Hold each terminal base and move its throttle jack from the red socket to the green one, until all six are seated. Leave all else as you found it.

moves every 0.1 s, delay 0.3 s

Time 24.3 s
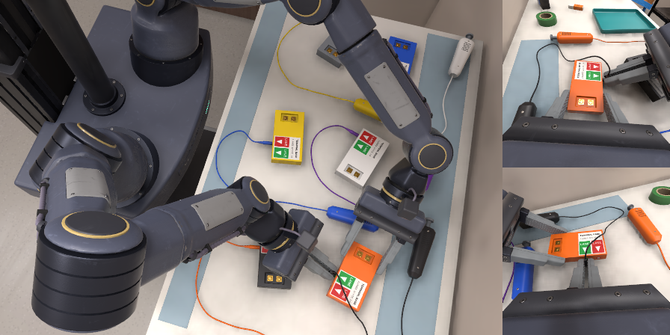C570 R534708277568563463452500413006e459609266 L547707282463563432412500548073e523635375

R498498502 L499498501
R496497503 L500495501
R494494504 L500491502
R491490506 L500486503
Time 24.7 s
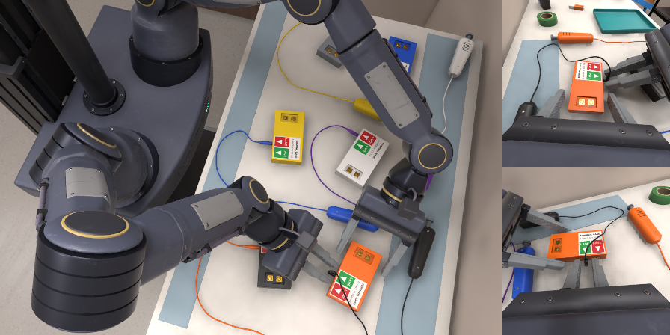C570 R533707278568563463451500413020e459609266 L547707282463563432412500548077e523635375

R488484507 L500480504
R488478507 L502475505
R490473510 L503473509
R495471514500499500500 L505474515
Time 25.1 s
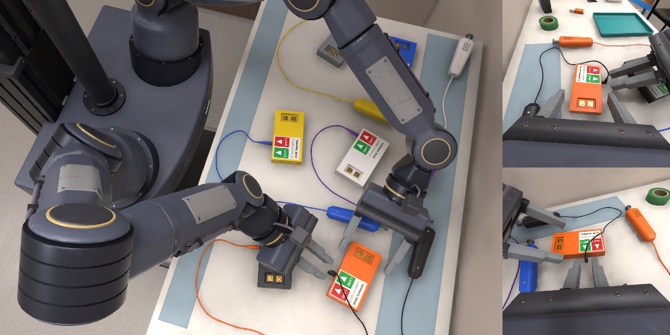C570 R530705279568563463451500413020e456606268 L548702282463563432412500548077e522633375

R502474523500498500500 L509479525500499500500
R511478534500498500500 L514484536500498500500
R517484541500498500500 L517489544500497500500
R521489545500497500500 L518492548500497500500
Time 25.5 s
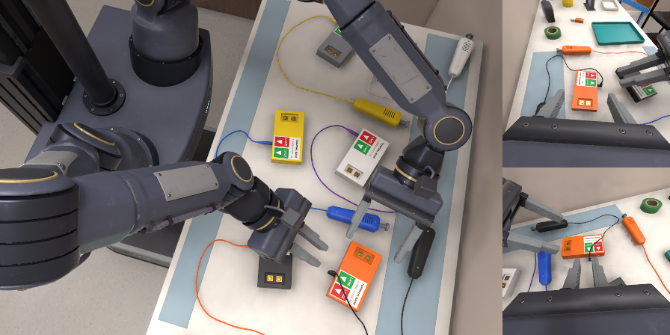C570 R527693284568563463452500412020e446599274 L550691287463563432412500548077e520627379

R521493546499497500500e537510507 L518495550500497500500
R522495548499497500500 L519497551500497500500
R522497548500497500500 L519498550500498500500
R521498546500497500500 L518498548500498501500
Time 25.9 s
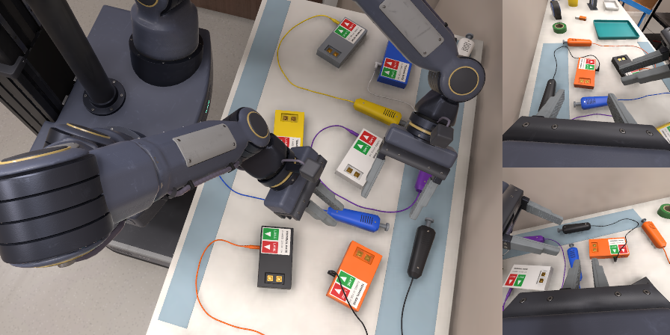C570 R536687304570563466456500410020e456599279 L559687308467563430410501543077e521620394

R521500547500497499500 L518499549500497501500
R521501546500497499500 L517501549500497500500
R521504545500497500500 L518505549500497500500
R520509544500496500500 L518509547500497500500
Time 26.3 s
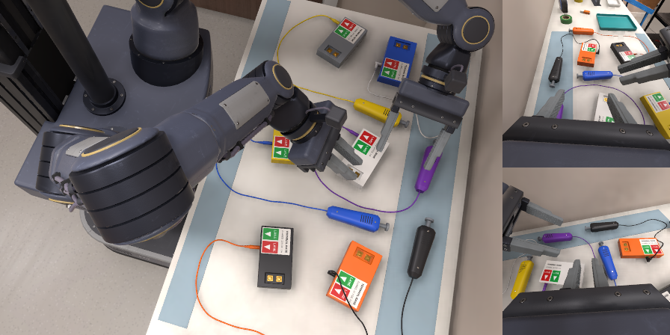C570 R546687324571563469460500408020e472604287 L567687329469562428408500539077e522618406

R519514542 L517513544500498500500
R518518540501497499500 L516517542500498500500
R515517533 L512516534500498500500
R510513523500498499500 L508512524
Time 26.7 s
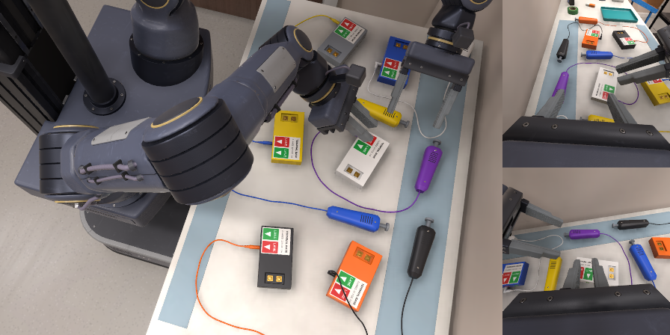C570 R556691343572563472464499407020e486611300 L576690350472562427406500535077e524621416

R505507513 L504507514500499500500
R502502504500499500500 L501502505
hold
L499499499
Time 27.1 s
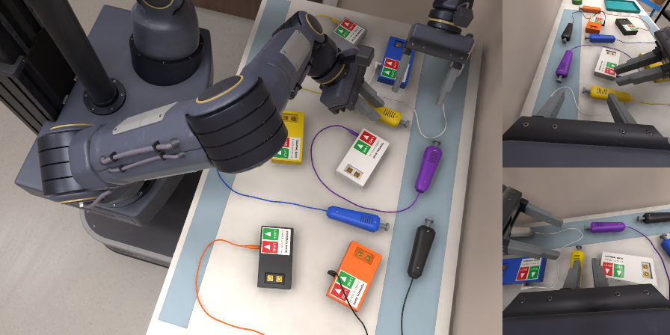C570 R561697354573563473466500406020e493618308 L580696361474562426406500533077e527625420

hold
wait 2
R498499498 L498499498
hold
L499498498
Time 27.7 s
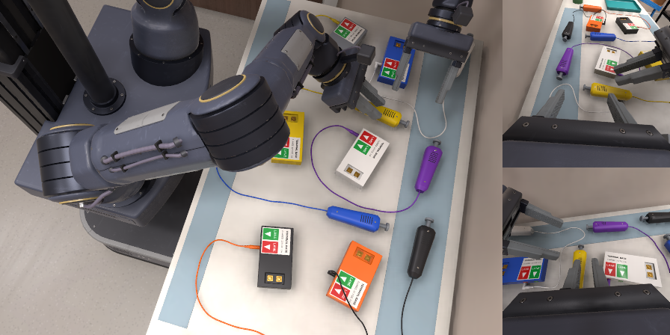C570 R561697354573563474467500406020e493618308 L580696362474562426406500533077e527625420

hold
hold
B500501500
B498508500
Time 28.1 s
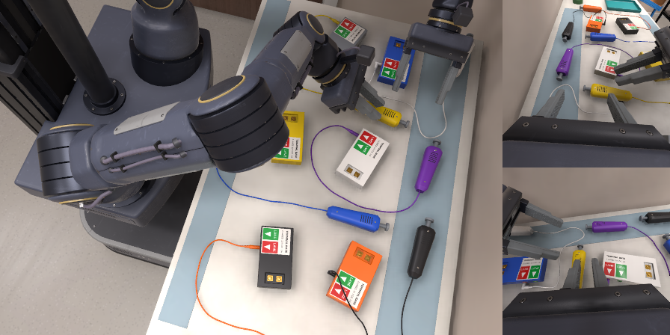C570 R561697354573563474467500406020e493618308 L580696361474562426406500533077e527625420

B494522500
B489537500
B486548500
B485553500
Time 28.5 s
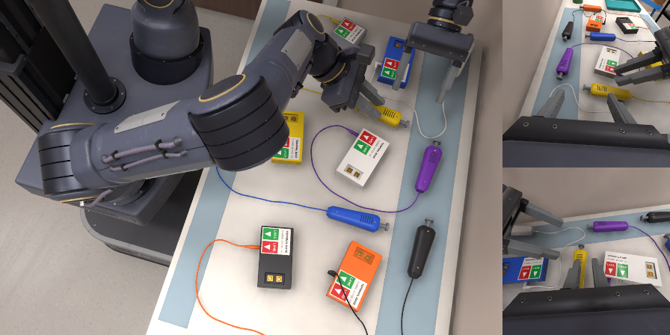C570 R561697356573563474467500406020e493618309 L580696363474562426406500533077e527625421

B486551500
B488545500
B491535500
B494520501
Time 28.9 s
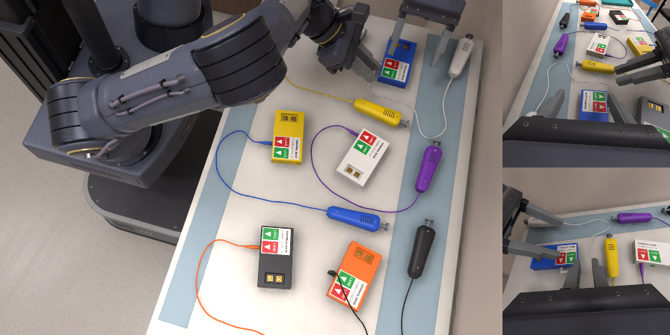C570 R561697378573563474467500406020e493617329 L580696385474562426406500533077e527625441

hold
hold
hold
L499500502
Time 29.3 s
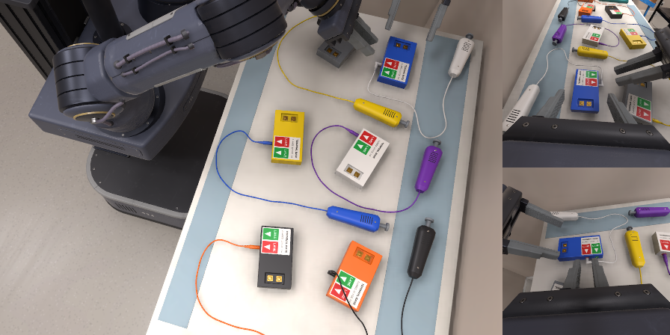C570 R561697391573563474467499406020e494618344 L581696398474562426406500533077e527625457

hold
hold
hold
R499504499 L498504498
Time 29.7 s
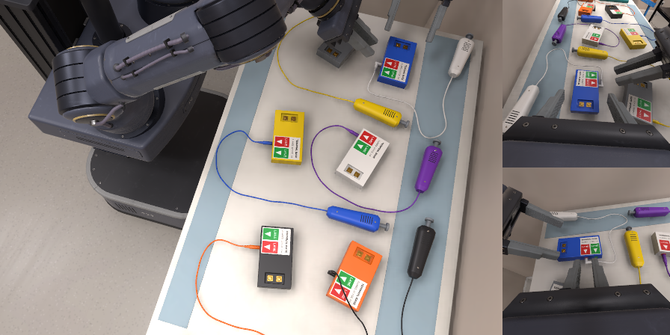C570 R561697391573563474467500406020e494618345 L580696398474562426406500533077e527625457

R500509499 L498509497
R501514499 L498514496
R501516499 L497516495501499500500
R501515499 L497516495
R501511499 L498513496
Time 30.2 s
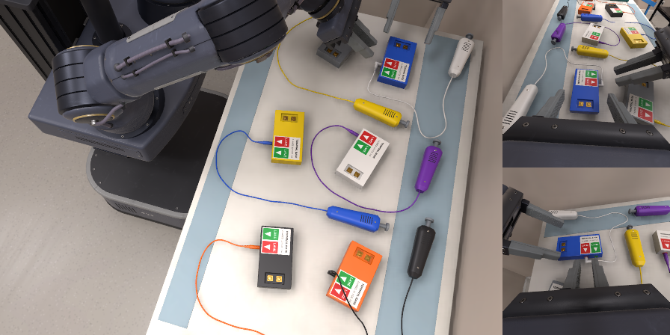C570 R561699391573563474467500406020e494619345 L580698397474562426406500533077e527626457

R501507499 L498509498
R500504499 L498505498
R499502499
L499500499
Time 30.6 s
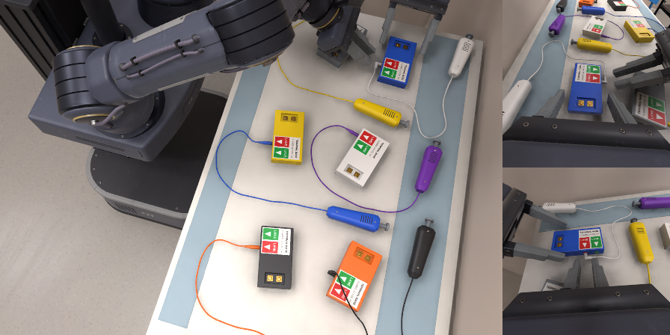C570 R562705390573563474467500406020e497622346 L580705396475562426405500532077e529628456

hold
hold
hold
hold
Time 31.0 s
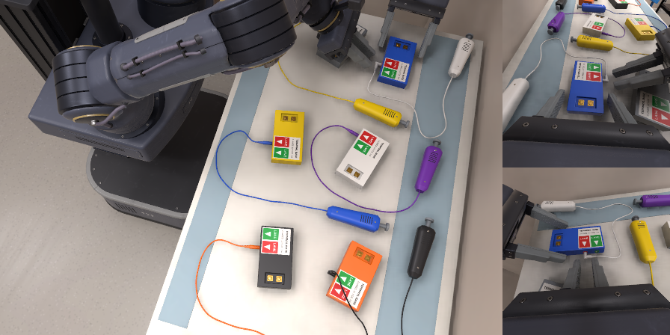C570 R563707390573563474467500406020e498623346 L580707395475562426405500532077e529629456

L499499500
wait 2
L499499500500500500460
L499499500500500500460
L499499500500500500460
L499499500500500499460
L499499499500500499490
L499499499500500500490
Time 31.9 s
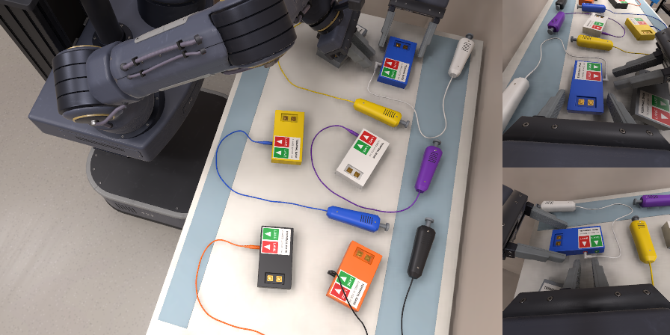C570 R563707390573563474467500406020e498623346 L580707395475562426405500532061e529629456

L498497499500500500490
L498492500
R499499500 L499487500
L499485499
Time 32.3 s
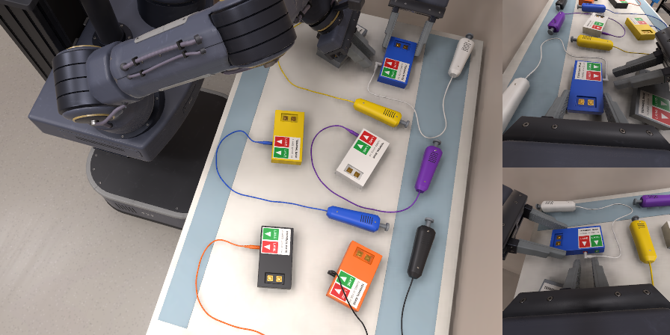C570 R563707390573563474467500406020e498623346 L580707395475562426405500532059e529629456

L499487499
hold
hold
hold
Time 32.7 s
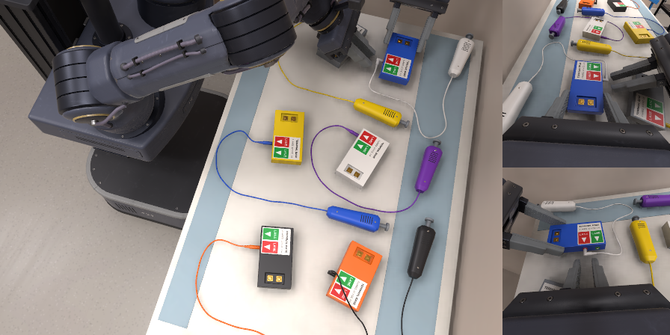C570 R563707390573563474467500406020e498623346 L579702395475562426405500532059e528626456

L499499500
hold
hold
R504500498
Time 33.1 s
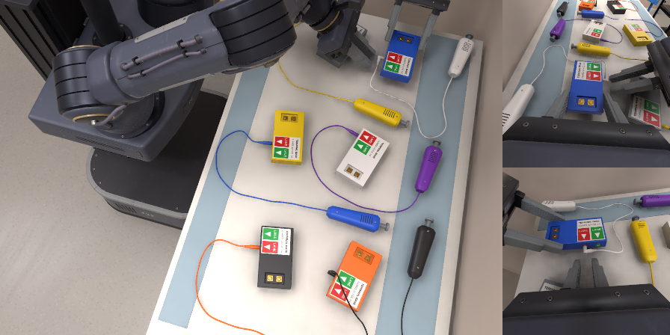C570 R563707390573563474467500406020e498623346 L579701395475562426405500532059e528626456

R508501497500499500500
R509502496 L499500499
R508501497 L499501499
R505500498 L499504500
L499507500
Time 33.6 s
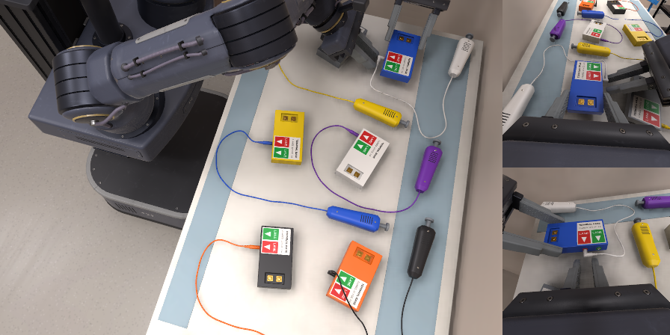C570 R565707390573563475468499405020e498624346 L580701395475562426405500532059e528626456

R499499499 L498509500
L498509499
L499507499
L499505499
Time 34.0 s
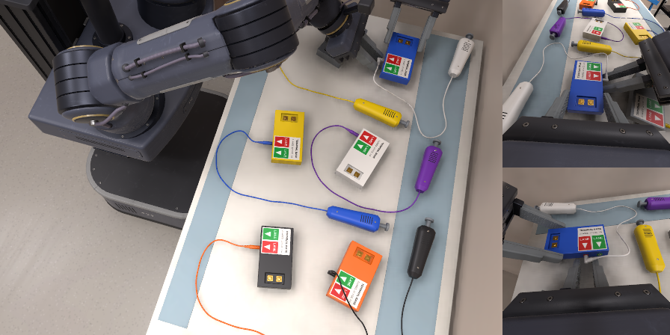C570 R567708389573563475468500405020e499624346 L580703395475562426405500532059e528627456

hold
hold
hold
R499499500500500500480 L499499500
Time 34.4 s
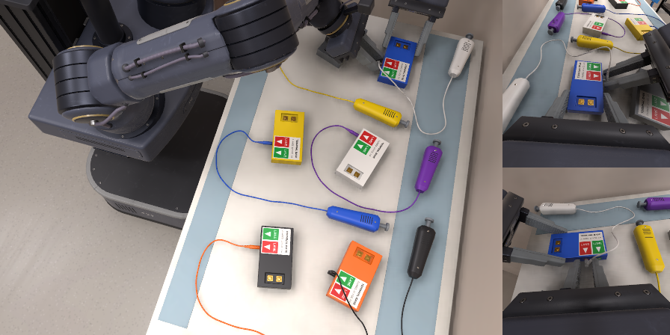C570 R567708389573563475468500405020e499624345 L580707395475562426405500532059e529629456

hold
hold
hold
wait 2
R498499499 L499499499
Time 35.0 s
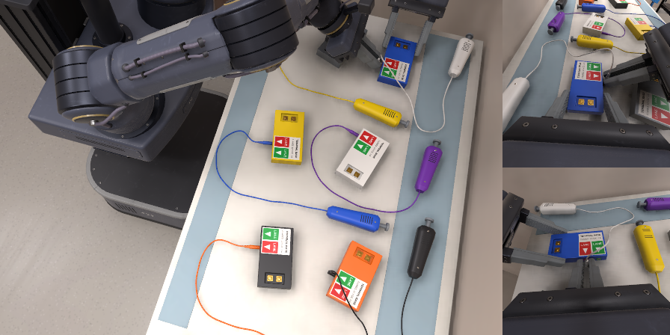C570 R567707389573563475468499405007e499624346 L580707396475562426405500532059e529629456

R497499500 L501499498500499500500
R495500500 L502499498500498499500
R494500502
R493499502 L503499499
R492499503501500501500
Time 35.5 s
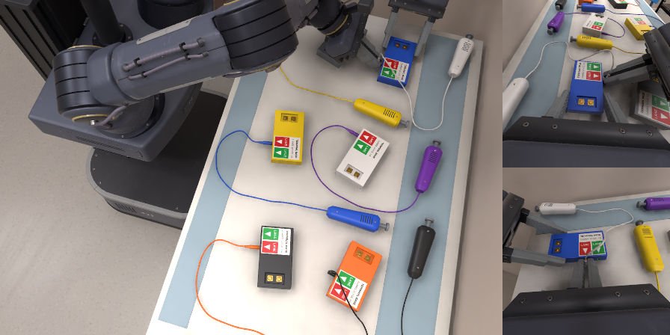C570 R567707389573563474467500405006e499624346 L579707395474562426405499533059e529629456

R492499502
R494499501 L498499500500500500500
R495499499500500499500 L497499500500501500500
R496499496 L497499500500502500500
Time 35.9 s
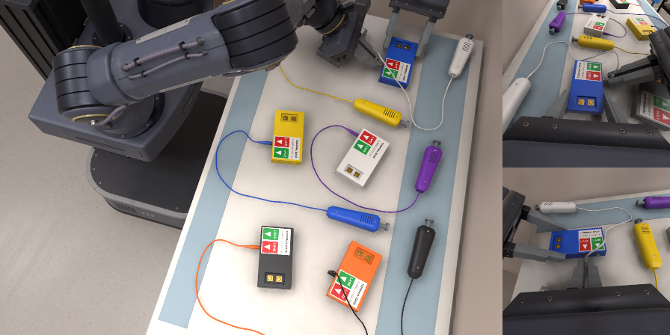C570 R565707390573563475468500405006e498624346 L580707395476562426405500531059e529629456

R496499490
R494500485
R495500486
R498499492
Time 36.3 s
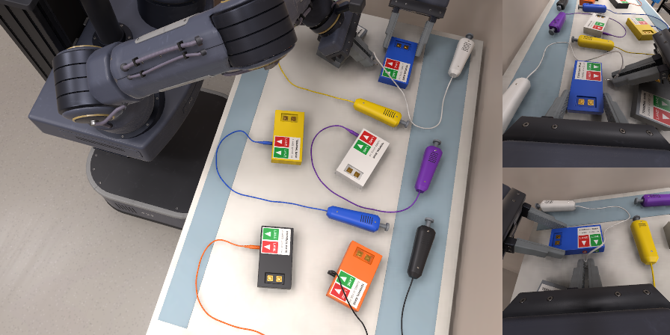C570 R563707389574563475468500405006e498623346 L580707395475562426405500532059e530629456

L499499500
R500499499
hold
hold
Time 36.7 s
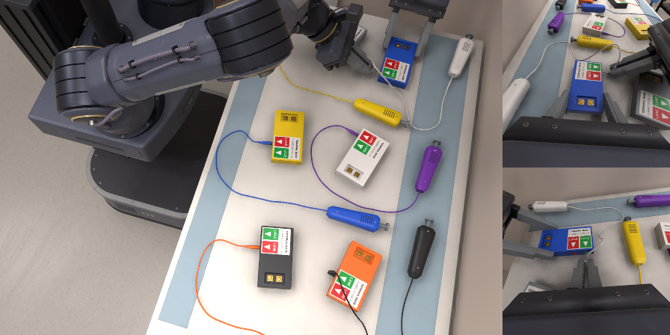C570 R562707384574563475468500405006e496622342 L580707395475562426406500533059e530629456

hold
R500500499
R501500499
R502499498 L498499500
R504499498 L497499500500501500500
R506499497 L496499500500502501500
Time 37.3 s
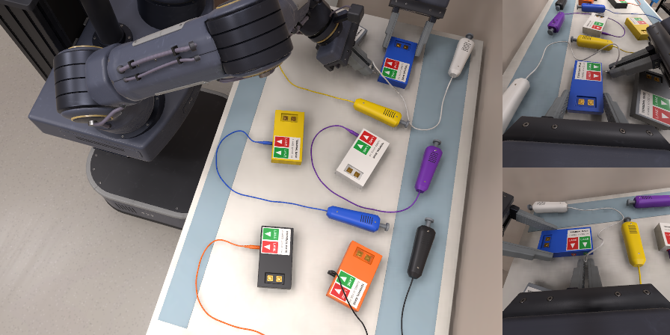C570 R562708384574563475468500405006e497622342 L580707395475562426405500533059e530629456

R507499496 L495499501500504501500
R508499496 L493499501500505502500
R509499495499501499500 L492499501
R508500495499501498500 L491499501500506502500
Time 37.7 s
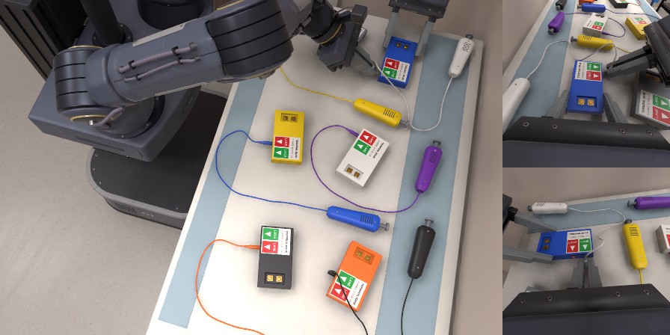C570 R564707384573563475468500405006e497622341 L580707395475562426405500532059e530629456

hold
R503500497 L493500499500504502500
R500500498500500500500 L496500498500501501500
R498500499 L499500498500500500500
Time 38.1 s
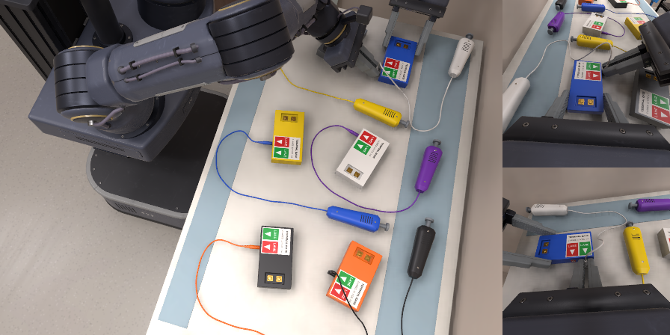C570 R566707383573563475468500405006e497623341 L580707396474563426406500533060e529629456

R498500500 L500499498500499500500
R498500500
hold
hold
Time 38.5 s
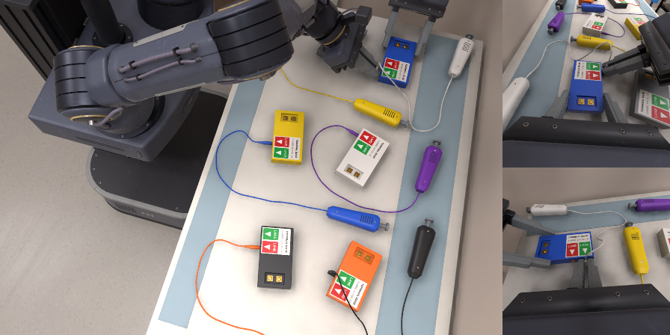C570 R565707383574563475468500405006e497622341 L580707396474562426406500533059e530629456

R498500501501500501514 L500499498500499499518
hold
hold
R498500500500500500500
L499499500
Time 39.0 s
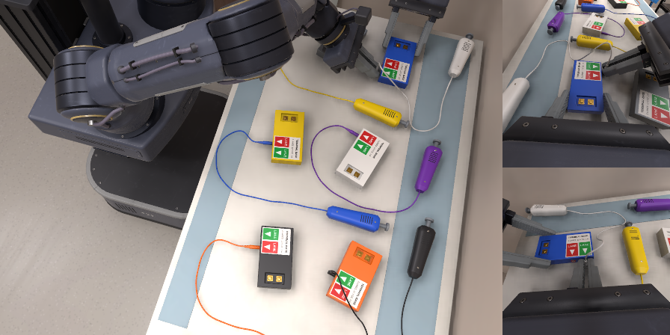C570 R565707383573563475467500405006e497622341 L580707395474562426405500533068e530629456

hold
R498497500 L499498500
R495496501 L499495501
R492493502 L499489501
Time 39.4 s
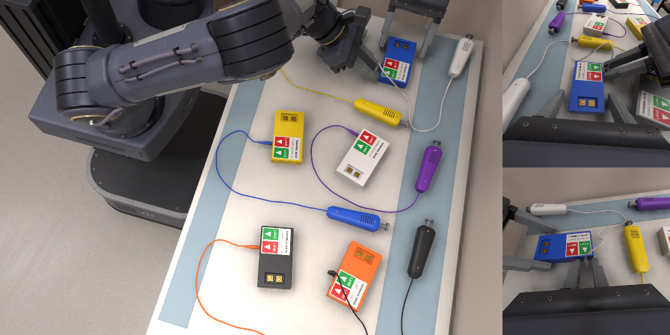C570 R565708383573563475467500405020e497623341 L580707395475562426405500532077e529629456

R488489503 L500484502
R486483503 L500479503
R486475503 L501473505
R485470499500499500500 L498471501500499500500
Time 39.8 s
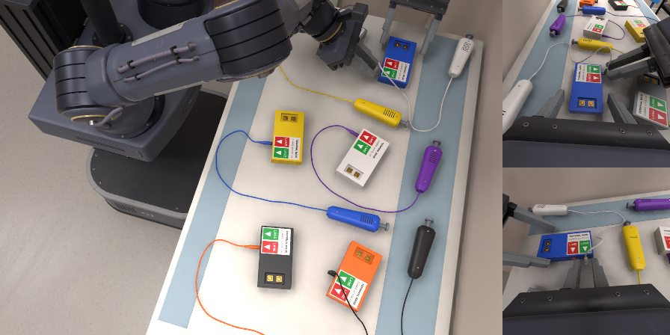C570 R562705384573563475467500405020e495620341 L580703396475562426405500532077e528627456

R485468491500498500500 L493473492500498500500
R484471478500496499500 L485477479500496500500
R483478465500494498500 L479483466500494500500
R482487458500492498500e463483460 L474490457500492500500
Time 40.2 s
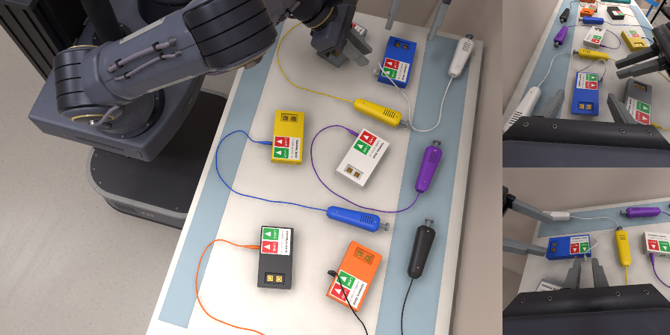C570 R556693384574563476469500405020e488612338 L579692396476562426405500530077e524621457

R482494455499492498500e462487461 L472496453500492500500
R481499455499492498500 L472498453500492500500
R482501459500492499500 L474499457500492500500
R485501465500493499500 L477499465500493500500
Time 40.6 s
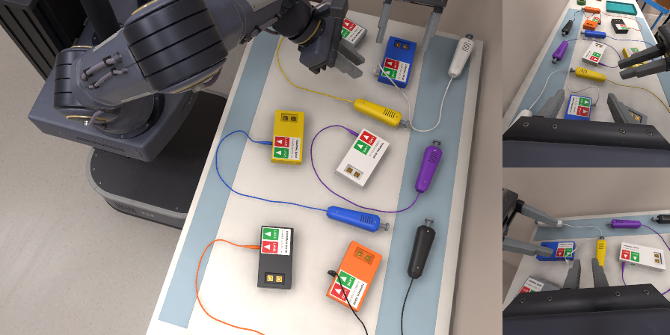C570 R549687367578560484479500402020e471604322 L569687379484562423402500520077e517611453

R489501475500495499500 L484499476500495500500
R493500486 L491499486
R497500495499499500500 L496499495
hold
